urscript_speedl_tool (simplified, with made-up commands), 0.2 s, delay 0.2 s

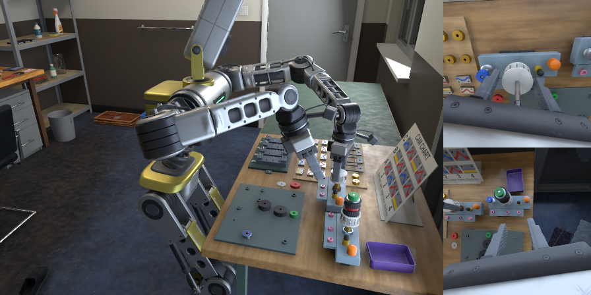R 227 424 759, 47 88 -3, -6 0 -100, 38. L 379 583 1019, 0 100 0, -53 0 -85, 63. Base. Camera 703, -1 43 90, 100 2 0

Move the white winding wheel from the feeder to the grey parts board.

right: speedl(in_tool([0.000, 0.000, 0.000, 0.00, 0.00, 0.00]), a=5)
right: rq_move(167)
left: speedl(in_tool([0.000, 0.000, 0.000, 0.00, 0.00, 0.00]), a=5)
left: rq_move(165)
set_base([0.000, 0.000, 0.00])
